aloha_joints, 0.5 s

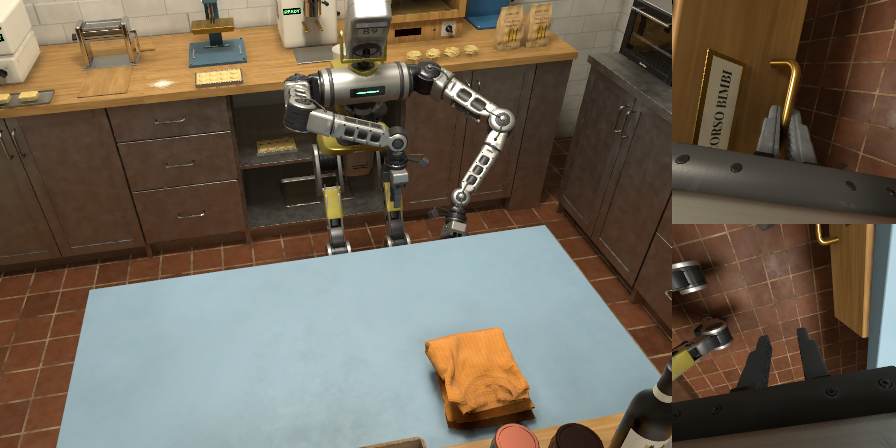R joints 103 9 -107 93 -84 74 -9, 429 18 875, 10 -1 -100, 100 1 10, 30. L joints 66 45 -109 90 2 -19 -166, 540 165 694, 66 -39 -64, -70 -1 -71, 10. Torso joints 342. Base. Camera 1832 -397 1932, -78 12 -62, 18 98 -2
[1.153, 0.792, -1.908, 1.566, 0.030, -0.335, -2.901, 0.09, 1.790, 0.163, -1.872, 1.617, -1.458, 1.292, -0.157, 0.27, 0.342, 0.000, 0.000, 0.000]

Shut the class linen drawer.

[1.211, 0.752, -1.979, 1.524, -0.017, -0.318, -2.804, 0.04, 1.790, 0.163, -1.871, 1.615, -1.457, 1.292, -0.160, 0.27, 0.342, 0.000, 0.000, 0.000]
